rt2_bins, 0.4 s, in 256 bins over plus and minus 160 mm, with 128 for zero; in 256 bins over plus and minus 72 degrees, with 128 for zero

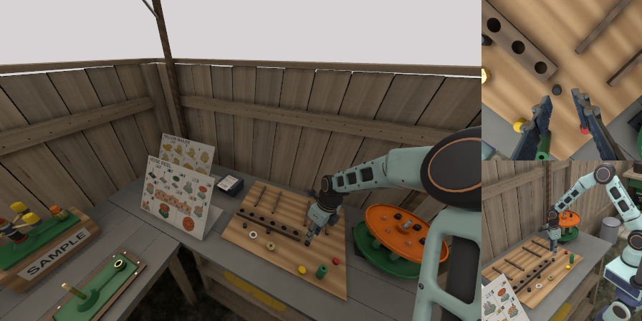R 476 195 89, 1 0 -100, 94 -33 1, 38. Base. Camera -12 191 727, 64 52 -57, 63 -77 0

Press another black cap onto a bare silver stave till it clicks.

0 122 133 111 128 128 133 185 128 128 128
